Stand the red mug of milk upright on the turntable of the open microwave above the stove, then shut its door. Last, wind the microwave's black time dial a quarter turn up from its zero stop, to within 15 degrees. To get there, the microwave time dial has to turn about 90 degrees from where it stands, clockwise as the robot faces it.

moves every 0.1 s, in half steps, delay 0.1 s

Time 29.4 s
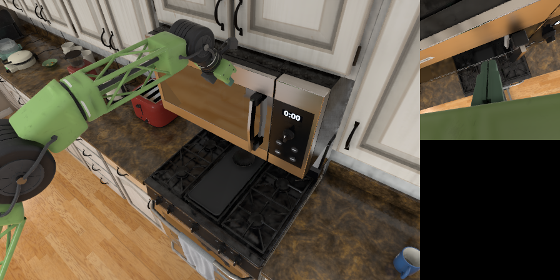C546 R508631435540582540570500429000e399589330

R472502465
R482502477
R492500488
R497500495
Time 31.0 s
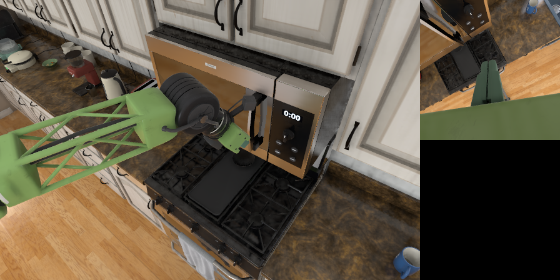C546 R516631365547583532555500417000e389580284

hold
hold
hold
hold
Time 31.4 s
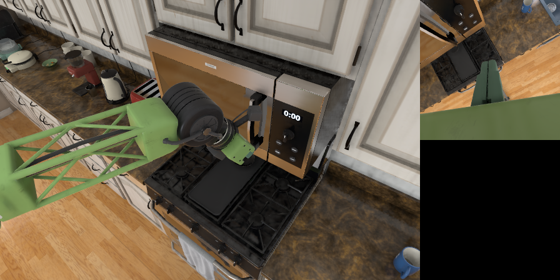C546 R517632362547583531554500416000e389580281

hold
hold
hold
hold
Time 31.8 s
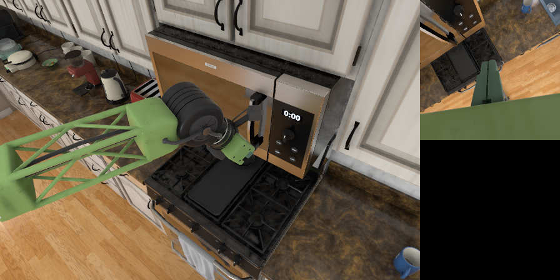C546 R517631361547583531554500416000e389580281

hold
R505508507500500498500
R512516514501500494500
R522530526502502486500
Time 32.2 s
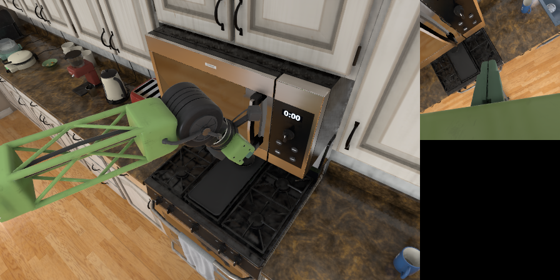C546 R517632362548582531554500416000e389580281

R529538533505502481500
R534544540508502475500
R538544541511500470500
R535542543514498466500
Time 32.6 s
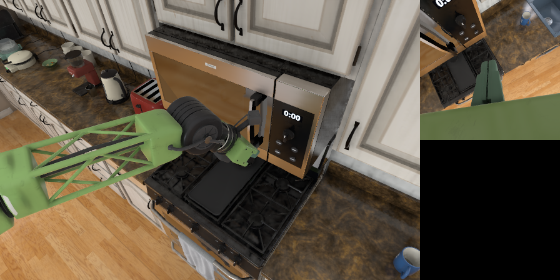C546 R523640369559574533553496415000e390582285

R532538540518496467517
R529536542520492469500
R527536541519488471524
R526534539521486471500
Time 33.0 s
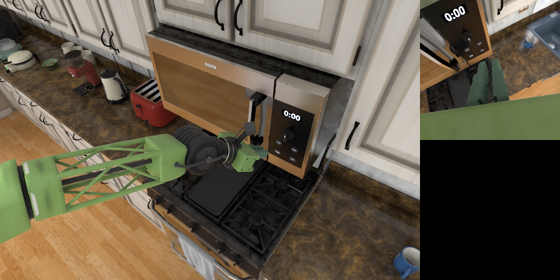C546 R530648378573553543554494416016e392585288

R526532539523484472500
R526532539525484476500
R523534541524482478500
R521534540524480478500
